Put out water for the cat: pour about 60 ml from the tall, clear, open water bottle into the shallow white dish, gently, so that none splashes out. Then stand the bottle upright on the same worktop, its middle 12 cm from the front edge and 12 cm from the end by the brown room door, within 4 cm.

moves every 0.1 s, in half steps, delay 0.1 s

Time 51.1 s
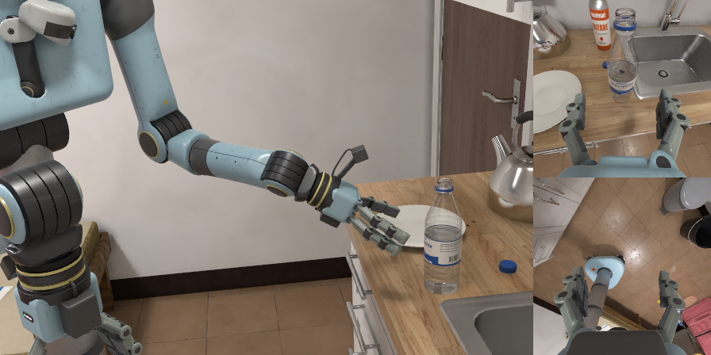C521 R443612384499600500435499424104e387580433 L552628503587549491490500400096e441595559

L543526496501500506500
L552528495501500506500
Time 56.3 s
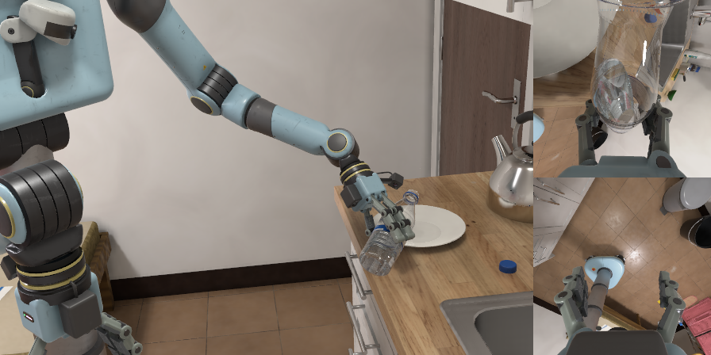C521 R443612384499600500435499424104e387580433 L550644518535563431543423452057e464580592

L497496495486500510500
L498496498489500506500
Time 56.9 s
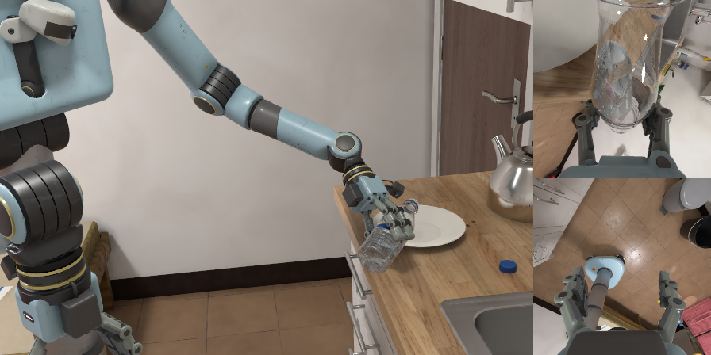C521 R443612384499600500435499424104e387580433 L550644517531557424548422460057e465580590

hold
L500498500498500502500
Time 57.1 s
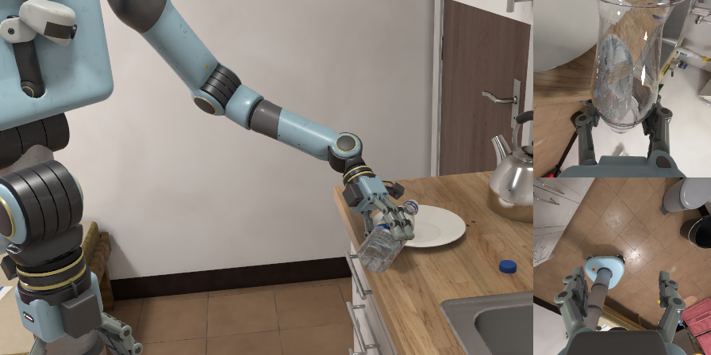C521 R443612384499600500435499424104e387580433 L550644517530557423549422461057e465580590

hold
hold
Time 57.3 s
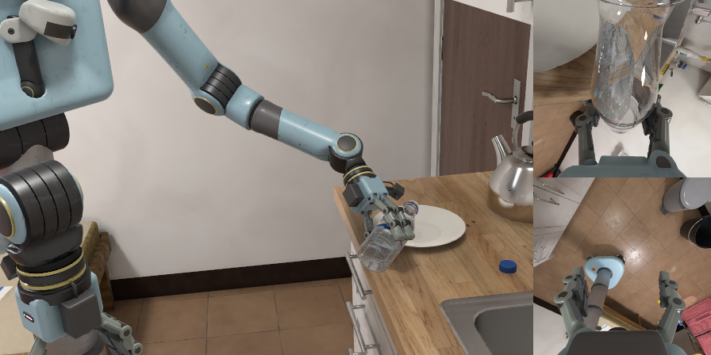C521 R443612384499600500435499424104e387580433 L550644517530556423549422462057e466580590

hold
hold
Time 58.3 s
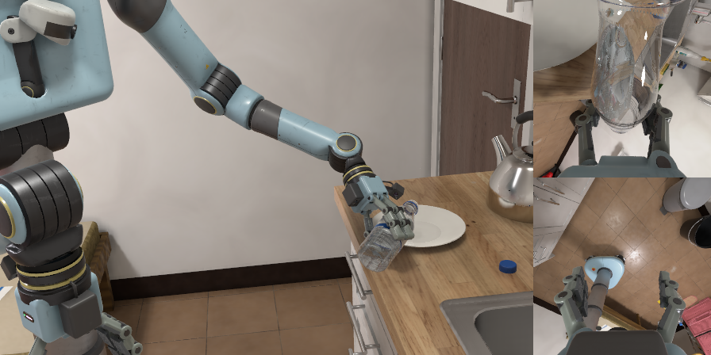C521 R443612384499600500435499424104e387580433 L550643517530556423549422462057e465580590

hold
hold
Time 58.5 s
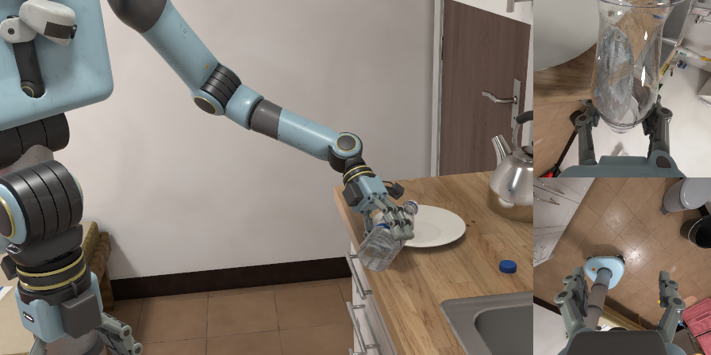C521 R443612384499600500435499424104e387580433 L550643517530556423549422462057e465580590

hold
hold
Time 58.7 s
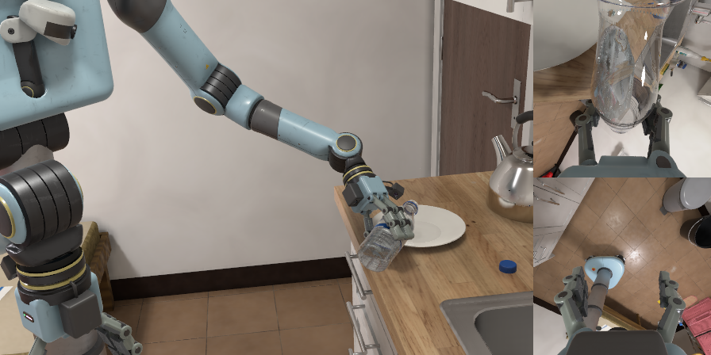C521 R443612384499600500435499424104e387580433 L550643517530556423549422462057e465580590

hold
hold
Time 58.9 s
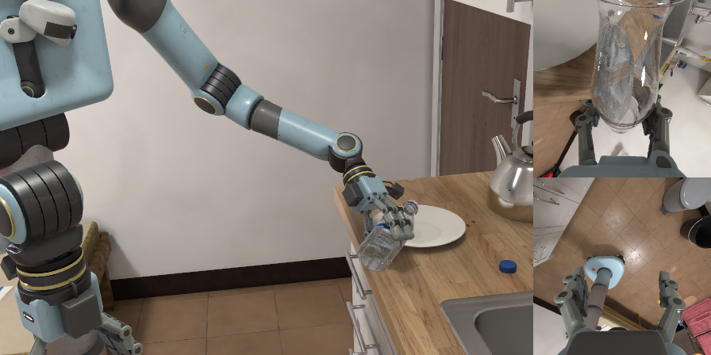C521 R443612384499600500435499424104e387580433 L550643517530556423549422462057e465580590

hold
hold
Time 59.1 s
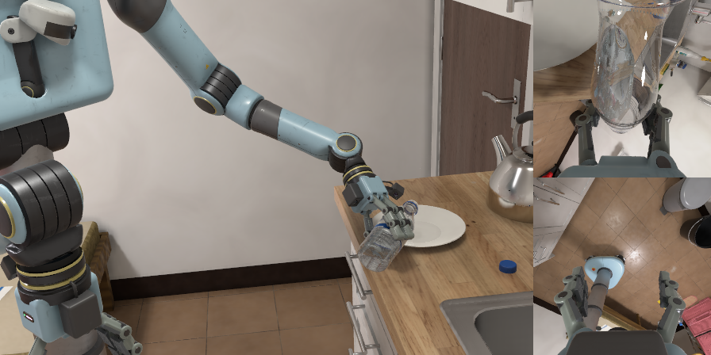C521 R443612384499600500435499424104e387580433 L550643517530556423549422462057e465580590

hold
hold
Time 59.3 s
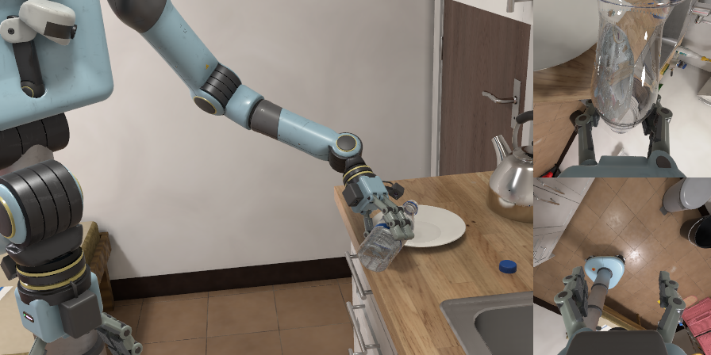C521 R443612384499600500435499424104e387580433 L550643517530556423549422462057e465580590

hold
hold
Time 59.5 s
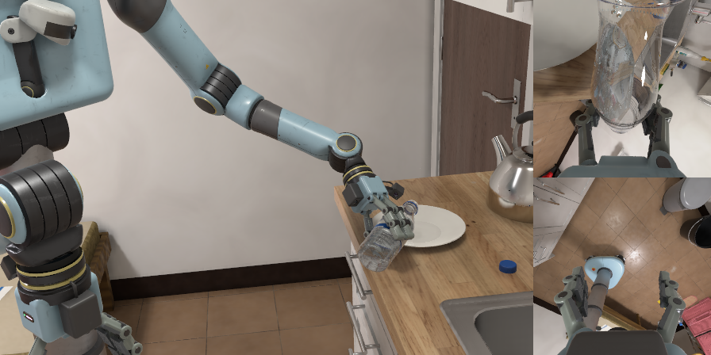C521 R443612384499600500435499424104e387580433 L550643517530556423549422462057e465580590

hold
hold
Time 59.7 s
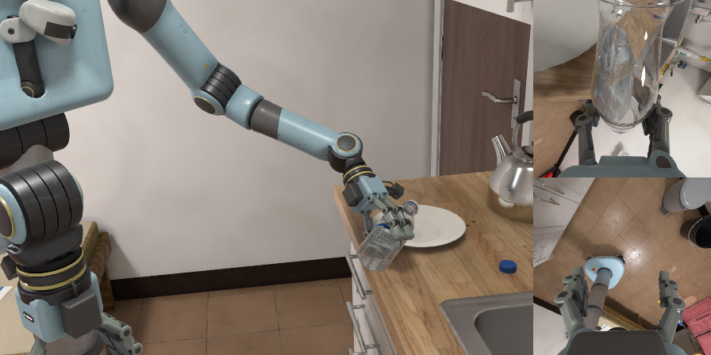C521 R443612384499600500435499424104e387580433 L550643517530556423549422462057e465580590

hold
hold
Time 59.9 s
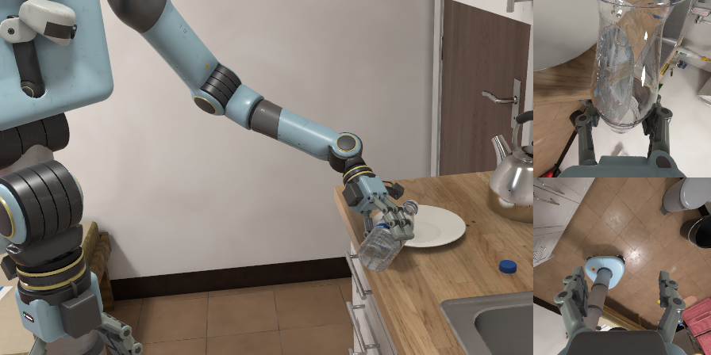C521 R443612384499600500435499424104e387580433 L550643517530556423549422462057e465580590

L500498500498500502500
L500498500496500501500
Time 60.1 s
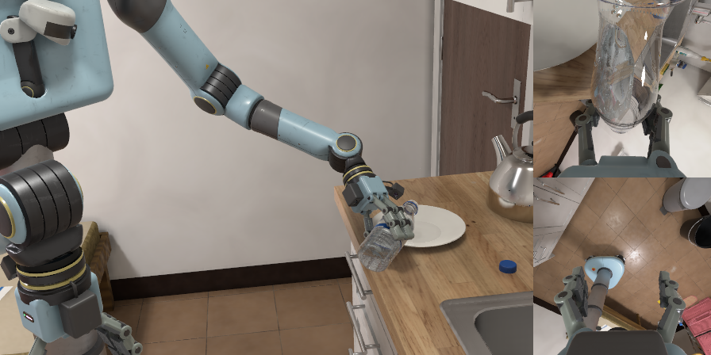C521 R443612384499600500435499424104e387580433 L550643517530556423549422462057e465580590

L498498500493500503500
L498498500493500505500
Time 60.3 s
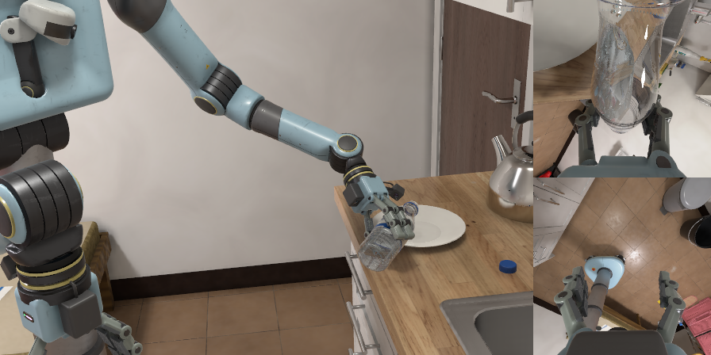C521 R443612384499600500435499424104e387580433 L550643517529555421550421464057e466580590

L500496500493500503500
L500496500495500503500
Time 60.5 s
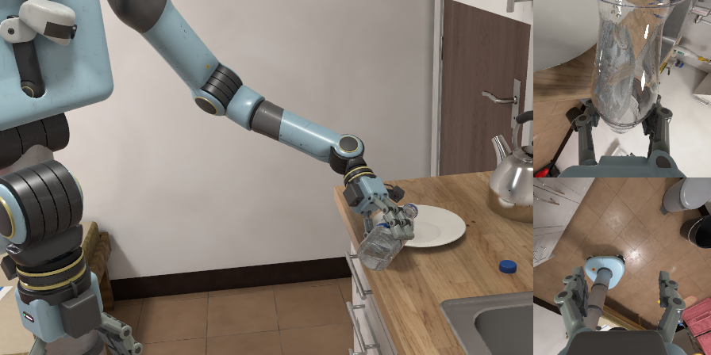C521 R443612384499600500435499424104e387580433 L550643517528553420551421466057e466580589

L498498502495500503500
hold
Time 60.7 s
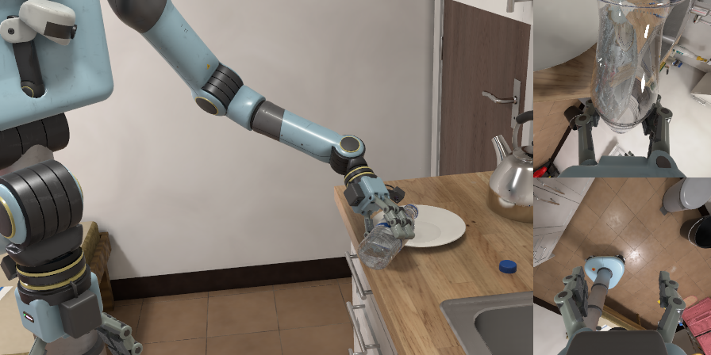C521 R443612384499600500435499424104e387580433 L550643517528552419552421467057e466580589

L500496502
L500496500498500502500
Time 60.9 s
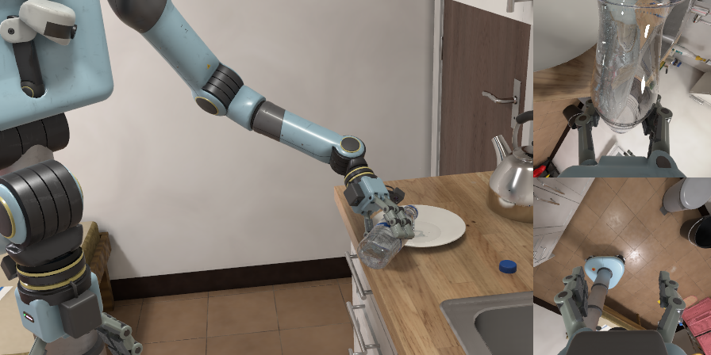C521 R443612384499600500435499424104e387580433 L550643517528552419552421468057e466580589

hold
L498498500
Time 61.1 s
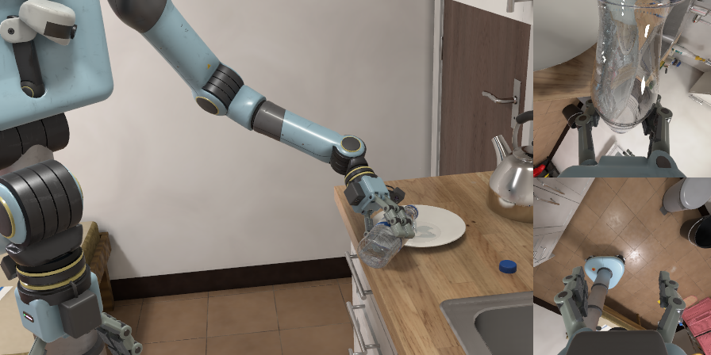C521 R443612384499600500435499424104e387580433 L550643517527551418553421468057e467580589

hold
hold
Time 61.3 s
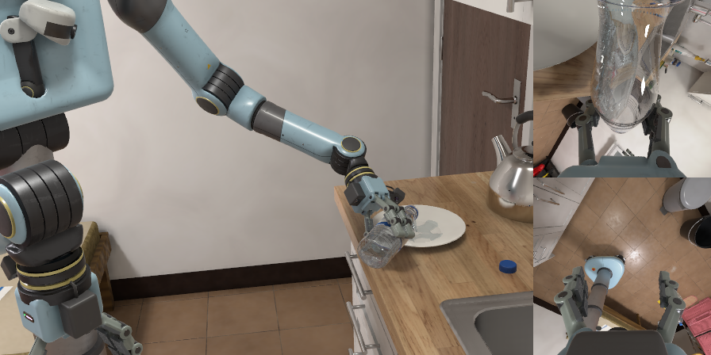C521 R443612384499600500435499424104e387580433 L550643517527551418553421468057e467580589

L500496502498500500500
hold
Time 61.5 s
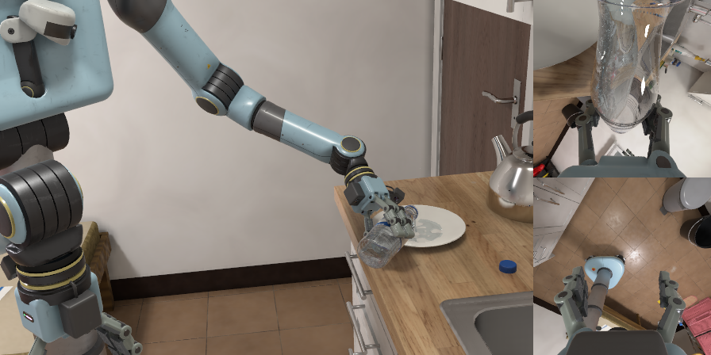C521 R443612384499600500435499424104e387580433 L550643517527551418553421469057e467580589

hold
L498498500500500502500
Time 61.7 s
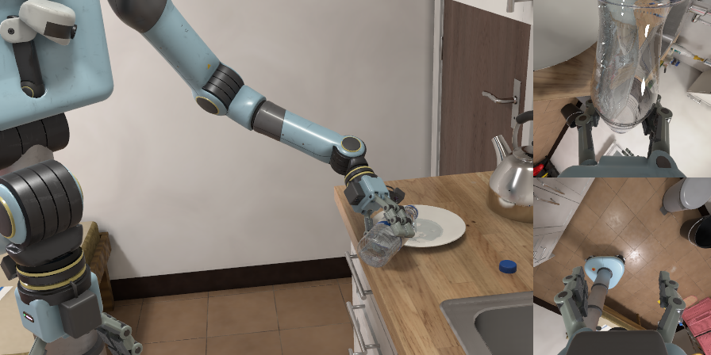C521 R443612384499600500435499424104e387580433 L550643517527550418553421469057e467579589

hold
hold
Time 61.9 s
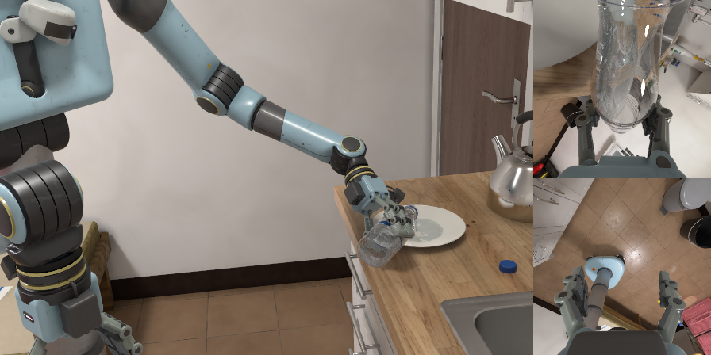C521 R443612384499600500435499424104e387580433 L550643517527550418554421469057e467579589

hold
hold
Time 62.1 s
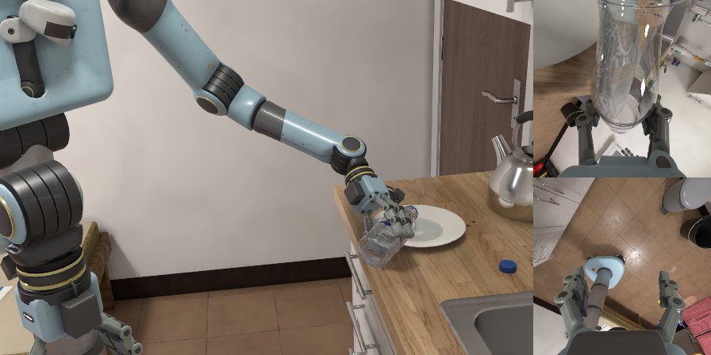C521 R443612384499600500435499424104e387580433 L550643517527550418554421469057e467579589

L500496500498500500500
hold
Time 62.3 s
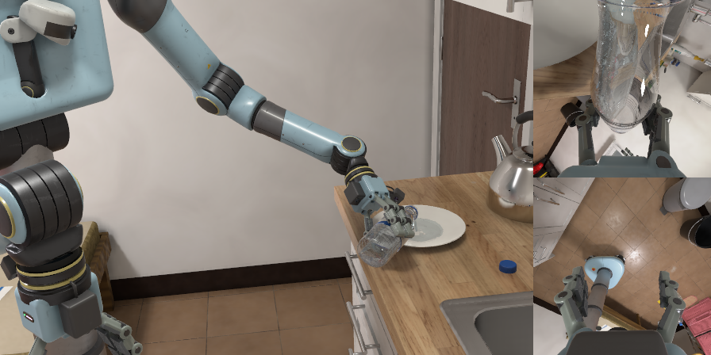C521 R443612384499600500435499424104e387580433 L550642517527550418554421470057e467579589

hold
hold
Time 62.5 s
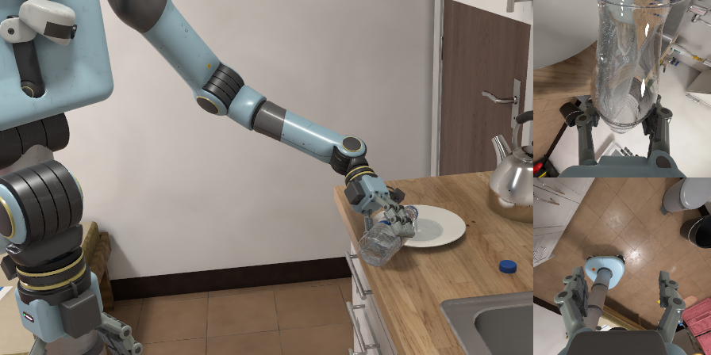C521 R443612384499600500435499424104e387580433 L550642517527549417554421470057e467579589

hold
L500498502500500502500
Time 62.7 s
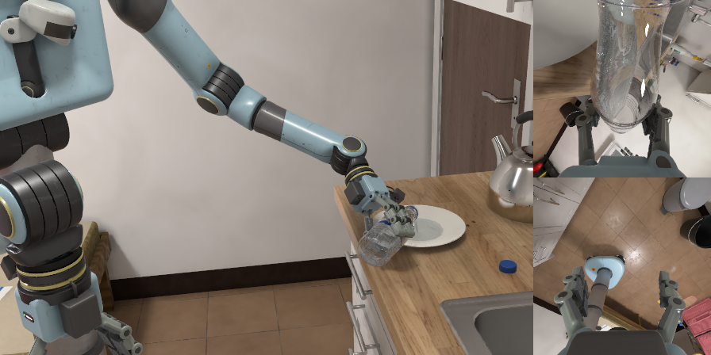C521 R443612384499600500435499424104e387580433 L550642517527549417554421470057e467579589

hold
hold
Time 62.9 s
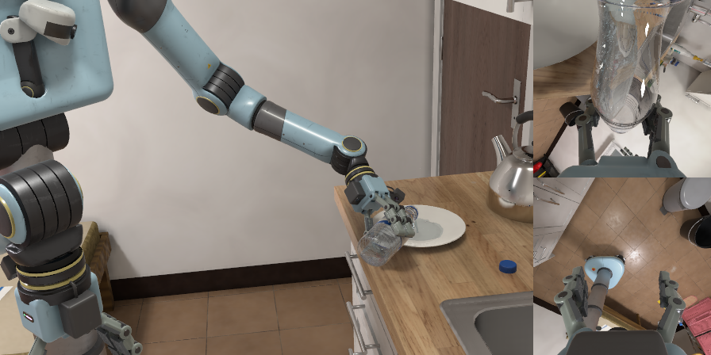C521 R443612384499600500435499424104e387580433 L550642517526550417554422470057e467579589

hold
hold
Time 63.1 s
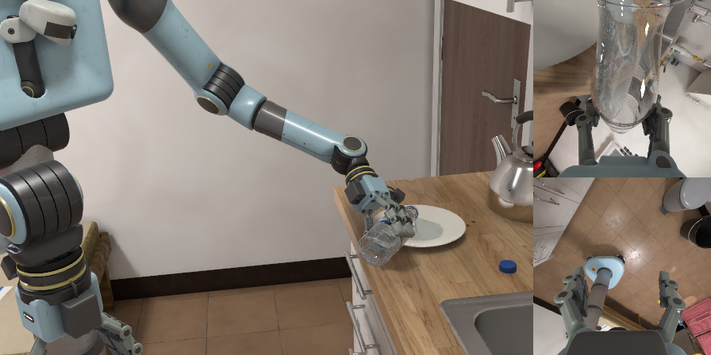C521 R443612384499600500435499424104e387580433 L550642517526550417554422470057e467579589

hold
L498496500
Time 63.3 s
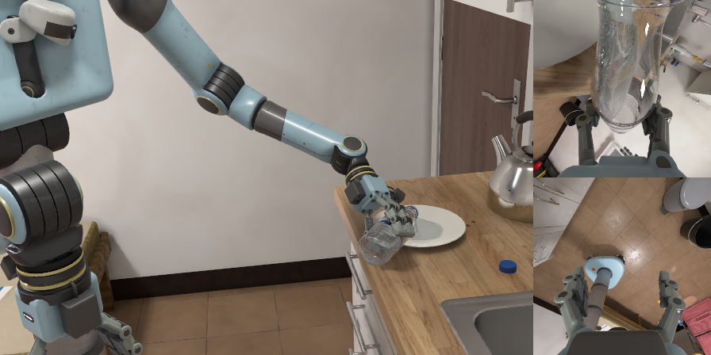C521 R443612384499600500435499424104e387580433 L550642517526550417554422470057e467579589

L498496500498500500500
hold
